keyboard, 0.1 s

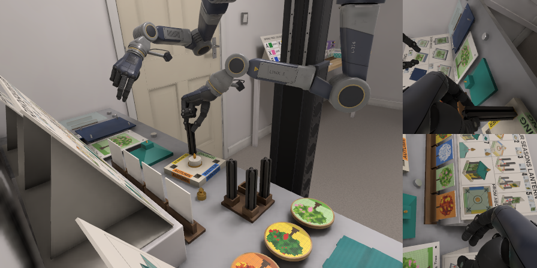R -275 215 800, -46 88 -9, 6 -6 -100, 22, tips 15 28 124, 24 65 125, 6 65 125, -10 40 66, -21 39 59. L -52 308 716, -31 88 -36, 80 3 -60, 2, tips 14 -36 123, 15 -62 125, 7 -45 63, -10 -43 56, -22 -41 51. Base. Camera 1204, -3 42 91, 100 6 0

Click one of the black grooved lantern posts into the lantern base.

L> r4 x2
